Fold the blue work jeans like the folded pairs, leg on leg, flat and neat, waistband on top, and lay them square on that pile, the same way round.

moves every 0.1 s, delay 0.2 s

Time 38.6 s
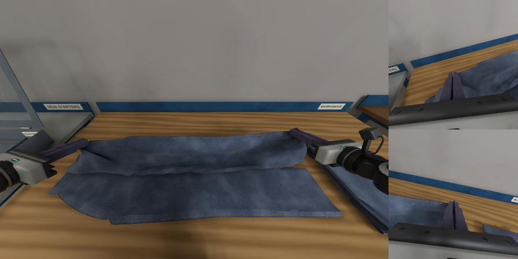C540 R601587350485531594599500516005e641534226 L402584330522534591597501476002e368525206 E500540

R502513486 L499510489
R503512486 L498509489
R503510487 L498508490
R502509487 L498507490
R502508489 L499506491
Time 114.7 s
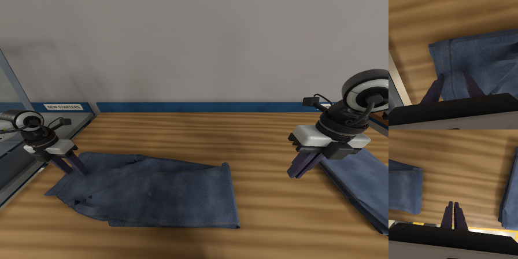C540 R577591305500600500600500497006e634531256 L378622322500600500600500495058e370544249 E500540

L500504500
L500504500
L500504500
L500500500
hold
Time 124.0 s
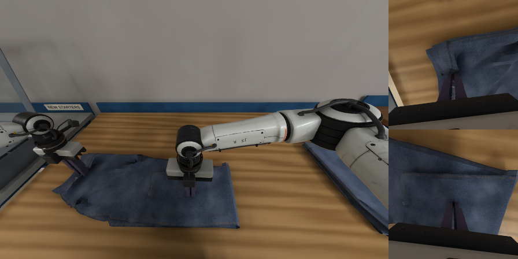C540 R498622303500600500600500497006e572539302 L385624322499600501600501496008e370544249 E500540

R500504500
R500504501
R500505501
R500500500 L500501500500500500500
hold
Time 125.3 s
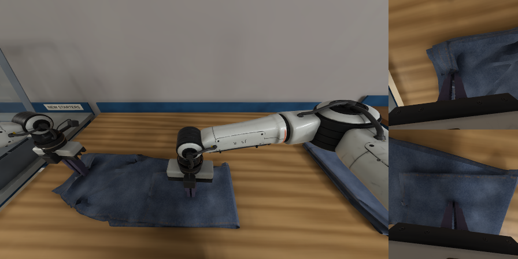C540 R499623303499600500600501497006e573540302 L385624322499600501600501496008e370544249 E500540

R512501500500500499500
R511501500
R511501500
R512501499
R511501499
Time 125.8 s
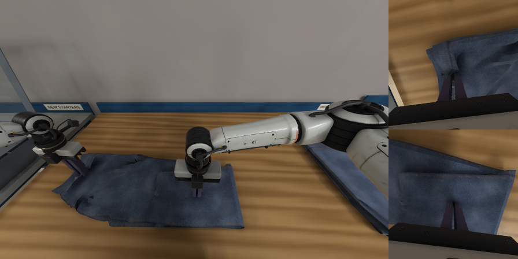C540 R504623303500600500600500497006e578540301 L385624322499600501600501496008e370544249 E500540

R511501500
R511501500
R511501500
R510501500
R510501500
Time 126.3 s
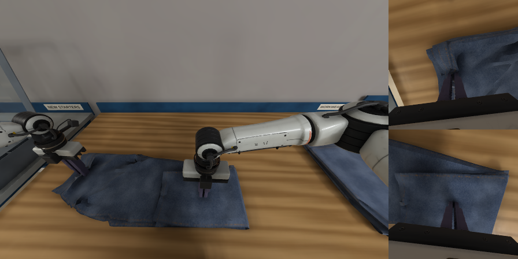C540 R510623303500600500600500497006e584539300 L385624322499600501600501496008e370544249 E500540

R511501500
R510499500
R508491500
R505484500
R501488500
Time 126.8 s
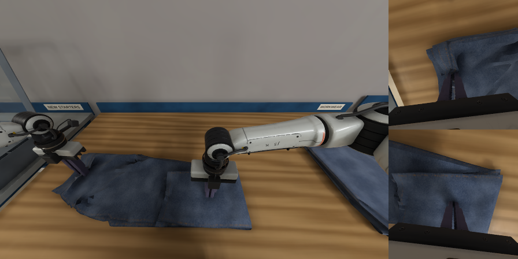C540 R516623303500600500600500497006e589539298 L385624322499600501600501496008e370544249 E500540

hold
R499499500
hold
R500500500
hold
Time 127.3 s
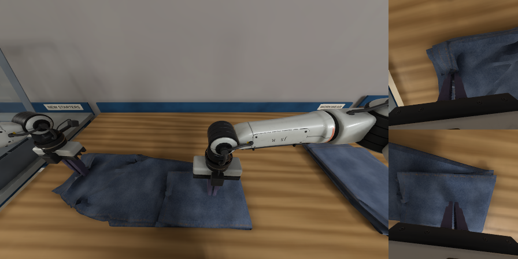C540 R517618303500600500600500497006e590536297 L385624322499600501600501496008e370544249 E500540

R501498500
R502493501
R503489501
R504486501
R506484501
R508482501
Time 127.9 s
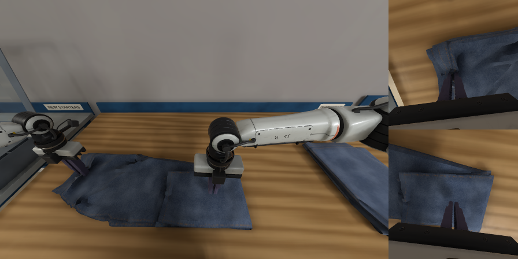C540 R518615303500600500600500497006e592535297 L385624322499600501600501496008e370544249 E500540

R511481501
R514481501
R518483502
R523486502e521491487
R529488503e526492483
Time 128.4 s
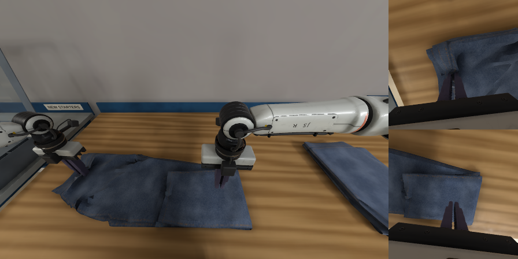C540 R523605304500600500600500497006e597530294 L385624322499600501600501496008e370544249 E500540

R535489502
R541489502
R546490502
R549491502
R551493503
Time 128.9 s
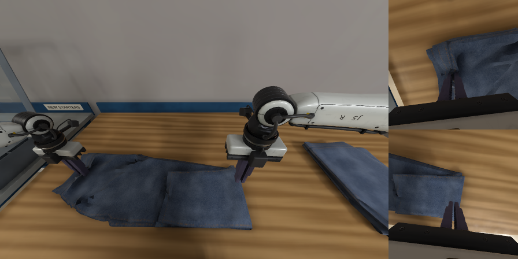C540 R540598305500600500600500497006e612527284 L385624322499600501600501496008e370544249 E500540

R551495502
R550496502
R547497502
R543498502
R537499501
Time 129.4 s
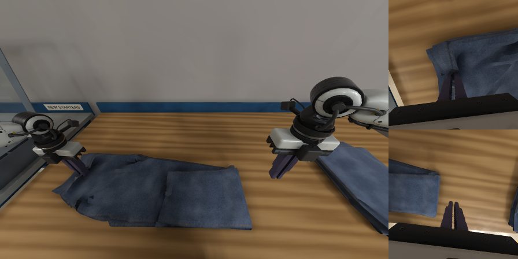C540 R568595307499600500600501497006e630531264 L385624322499600501600501496008e370544249 E500540

R531499501
R526499501
R523500501
R517500501
R508500500
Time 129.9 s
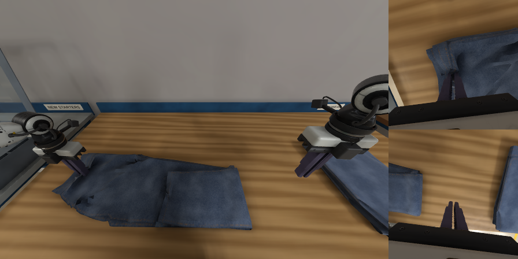C540 R587594308500600500600500497006e636534251 L385624322499600501600501496008e370544249 E500540

hold
hold
hold
hold
L501497500
L501492500
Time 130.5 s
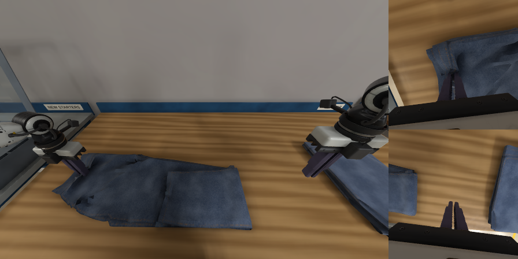C540 R592594308500600500600500497006e637534248 L385624322499600501600501496008e370544249 E500540

L502488500
L504485500499500499500
L505481500
L506477500
L509473500
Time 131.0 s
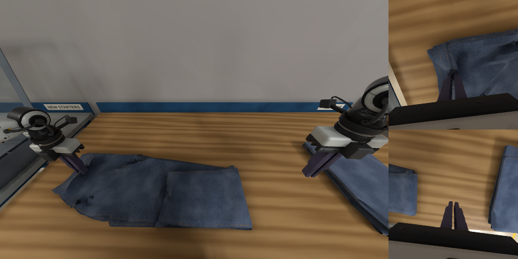C540 R592594308500600500600500497006e637534248 L386619322500600501600500495008e370543249 E500540

L512471500499501502500
L515469500499501503500
L518468499500500503500
L520469499
L522471499500500502500
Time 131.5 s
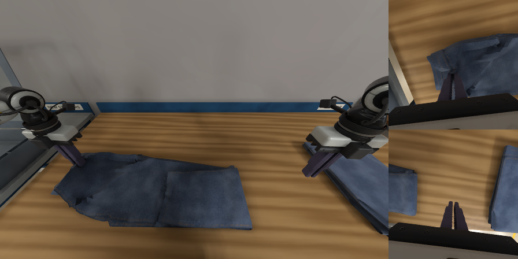C540 R592594308500600500600500497006e637534248 L391604322498600500600502495008e370540251 E500540

L522474499500500503500
L521478499
L519482499500500501500
L516486499500500501500
L513489499
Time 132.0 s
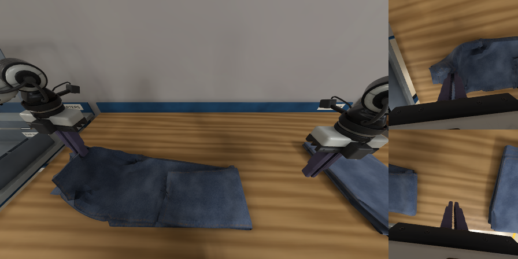C540 R592594308500600500600500497006e637534248 L403589322493600500600507495008e373537257 E500540

L510491499500500501500
L505495500
hold
hold
hold
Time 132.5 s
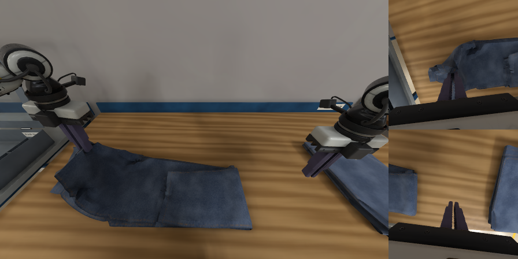C540 R592594308500600500600500497006e637534248 L409584322491600500600509495008e375535260 E500540

hold
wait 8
L495504500
L490509500
L485514500500500499500
L482516501500500498500
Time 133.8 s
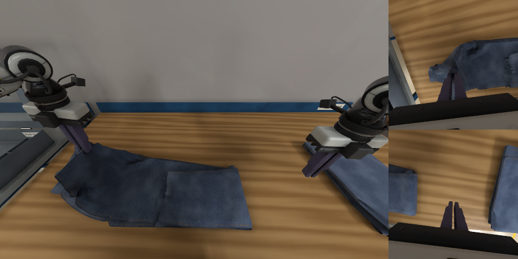C540 R592594308500600500600500497006e637534248 L408585322492600500600508495008e375536260 E500540

L479520501500500498500e494502487
L477524501500500498500
L475527501500500498500
L475530501500500498500
L477531501500500497500
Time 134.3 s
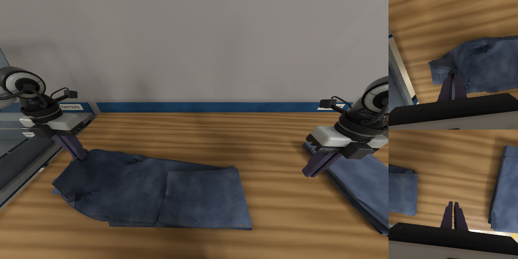C540 R592594308500600500600500497006e637534248 L397596322496600500600504495008e372538254 E500540

L481530501500500497500
L486528501
L490525500
L493522500
L494518500
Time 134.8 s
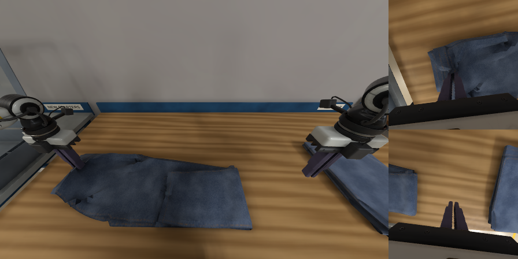C540 R592594308500600500600500497006e637534248 L386613322500600499600500495008e370542250 E500540

L496514500
L498512500
L499509500
L499507500500500500515
L498505500
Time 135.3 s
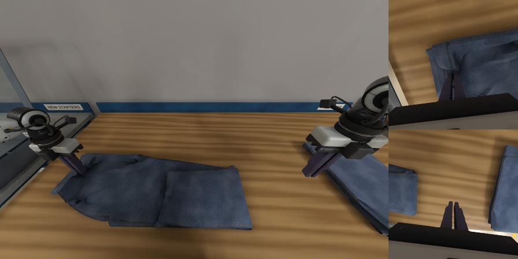C540 R592594308500600500600500497006e637534248 L384621322500600500600500495005e370544249 E500540

L497504499500500500527
L495503499
L494501499499500500521
L495501499
L496500500500500500500
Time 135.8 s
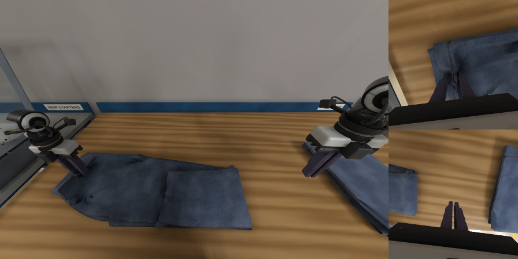C540 R592594308500600500600500497006e637534248 L382622322500600500600500495039e370544249 E500540

L497494499
L499488500
L500485500
L500484500500500500540
L500484500
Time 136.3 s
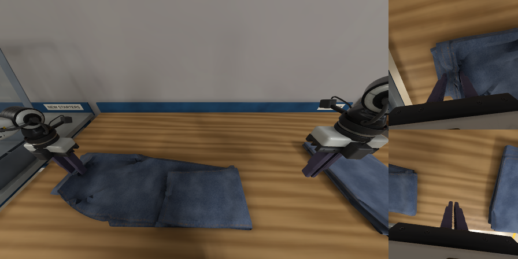C540 R592594308500600500600500497006e637534248 L381619322500600500600500495040e370544249 E500540

L500486500
L500492500
L500497500
hold
hold
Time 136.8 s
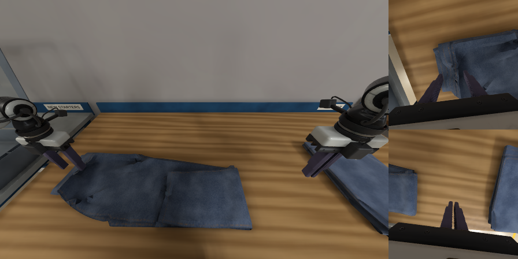C540 R592594308500600500600500497006e637534248 L381613322500600500600500495076e369542248 E500540

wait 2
L500503500500500499500
L499506499500500498500
L498509497500500497500
L499511496500500496492
L499510496500500497500
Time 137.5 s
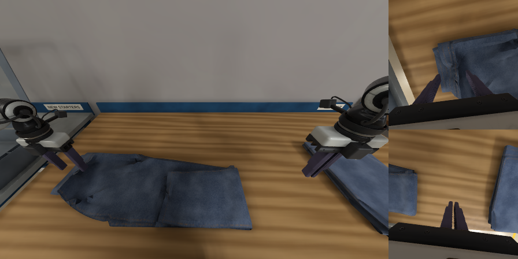C540 R592594308500600500600500497006e637534248 L380614322502600500600498495080e369543248 E500540

L499507498500500498500
L500504499
hold
hold
hold
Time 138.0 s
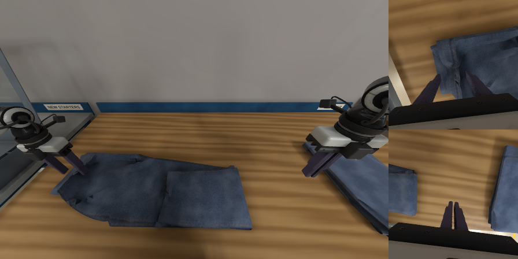C540 R592594308500600500600500497006e637534248 L380618320506600500600494495080e369543246 E500540

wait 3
L500502500
L500503500
L500504500
L500504500
L500503500
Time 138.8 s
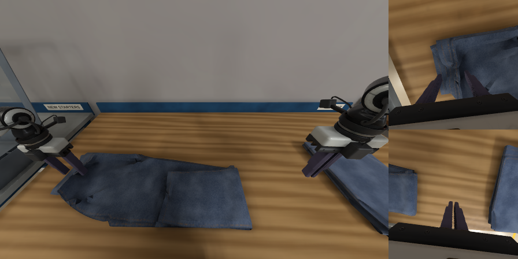C540 R592594308500600500600500497006e637534248 L380619320506600500600494495072e369544246 E500540

L500503500
L501503500
L500504500
L500504500
L500503500
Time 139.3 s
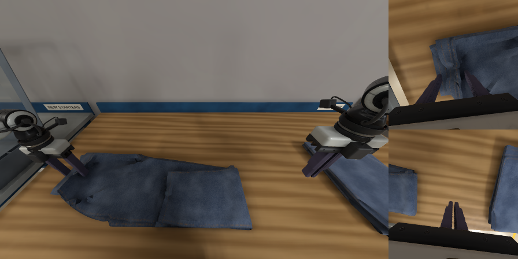C540 R592594308500600500600500497006e637534248 L380621320506600500600494495072e369544246 E500540

L500503500
L500504500
L500504500
L500503500
L500503500
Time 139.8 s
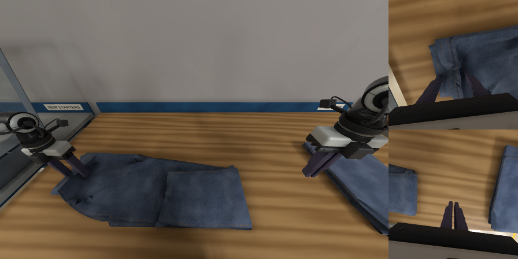C540 R592594308500600500600500497006e637534248 L380623320506600500600494495072e369545247 E500540

L500504500
L500504500
L500504500
L500505500
L500500500
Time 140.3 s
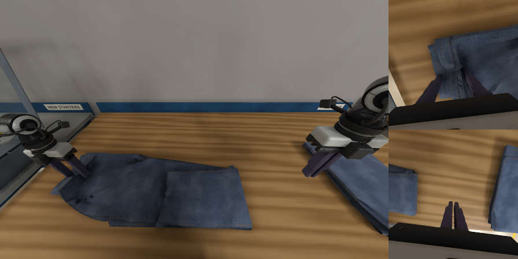C540 R592594308500600500600500497006e637534248 L380624320506600500600494495072e369545247 E500540

L500500500
hold
hold
hold
hold
hold
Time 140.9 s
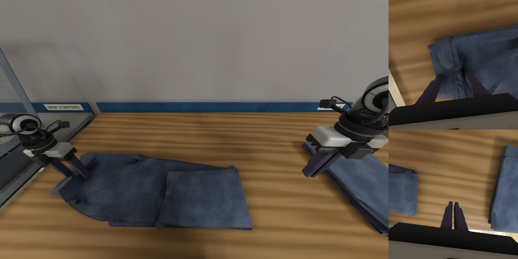C540 R592594308500600500600500497006e637534248 L380624320506600500600494495072e369545247 E500540

L500502500
hold
L500502500
L500503500
hold
L500503500500500499494
L501503500
L503503500
L504503500500500499500
L504503500500500499494
L504503499500500498500
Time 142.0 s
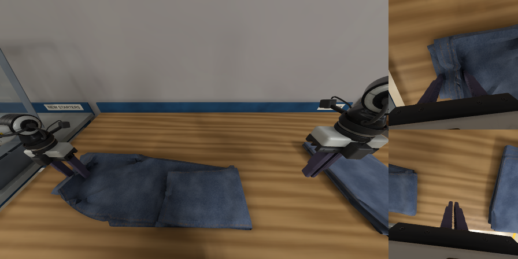C540 R592594308500600500600500497006e637534248 L380624321506600500600494495066e369545247 E500540

L505503499500500498494
L505503499
L505503500499500499494
L505503500499500498500
L505503500500500498494
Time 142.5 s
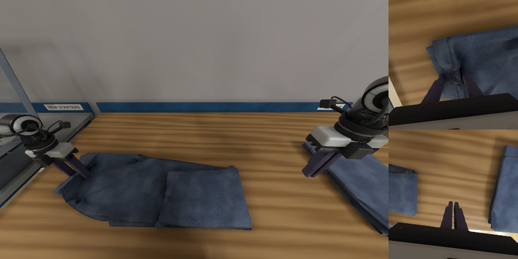C540 R592594308500600500600500497006e637534248 L382624320507600500600493495049e369545247 E500540

L505503499
L505503499500501498494
L505503499
L504503500500500499494
L505503500
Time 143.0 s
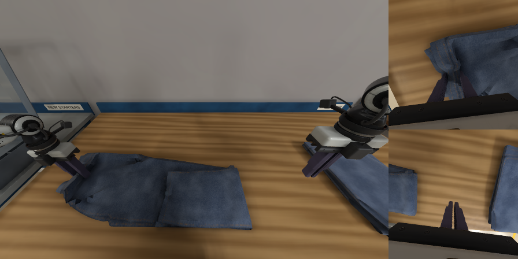C540 R592594308500600500600500497006e637534248 L384624320509600500599491495038e369545247 E500540

L505503499500500498494
L505503499
L504503499499500499494
L505503499499500499500
L505503500500500498494
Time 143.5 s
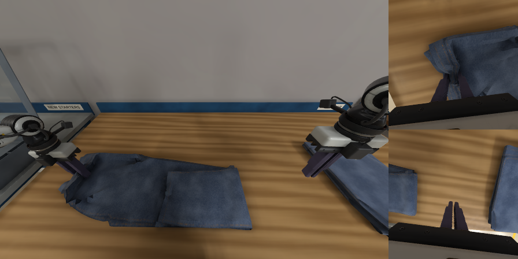C540 R592594308500600500600500497006e637534248 L385624320510600500599490495022e369545247 E500540

L505503500
L505504499500500499494
L505504499
L505504499499500498495
hold
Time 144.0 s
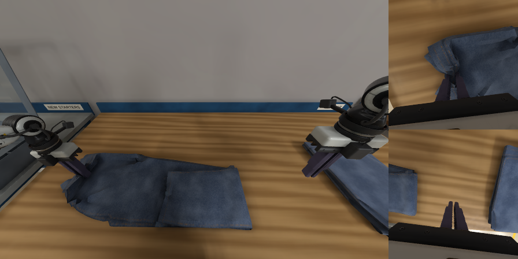C540 R592594308500600500600500497006e637534248 L387624320511599501599489495015e369545247 E500540

L503504499499501499495
hold
L502505499500500500500
hold
L502504499500500500496
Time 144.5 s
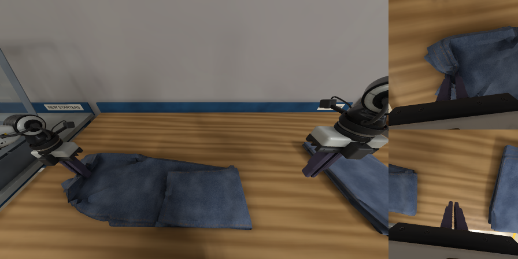C540 R592594308500600500600500497006e637534248 L388624320512599500599488495012e369546247 E500540

hold
hold
hold
L501498500
L502495499
L504491499499500500504
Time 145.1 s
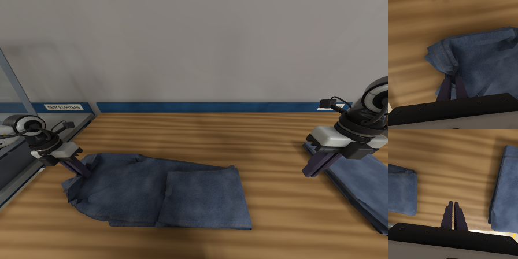C540 R592594308500600500600500497006e637534248 L388624320512599501599488495012e369545247 E500540

L504486500499500501500
L505481500
L506476500500500502500
L508472500500500502500
L511470500499500502500
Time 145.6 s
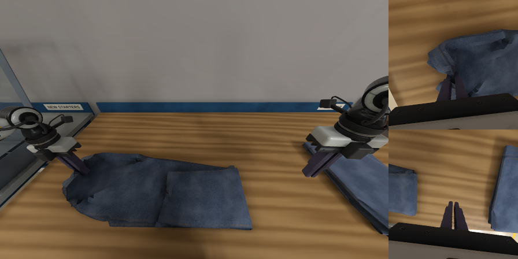C540 R592594308500600500600500497006e637534248 L390617320511599499599489495011e369544247 E500540

L515469499499500503500
L518468499500500503500
L520468499500500503500
L521470499500500502500
L522475499500500502500
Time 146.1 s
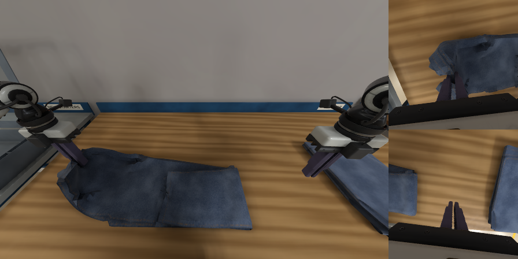C540 R592594308500600500600500497006e637534248 L398600320506600499600494495011e370541249 E500540

L521478499500500502500
L518482499
L515486500500500501500
L512488500500500501500
L510491499500500501500
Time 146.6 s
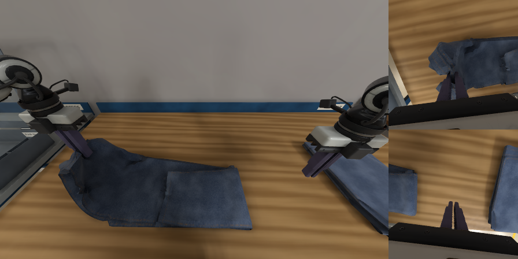C540 R592594308500600500600500497006e637534248 L409588319502600499600498495011e372538255 E500540

L505495499
hold
hold
hold
hold
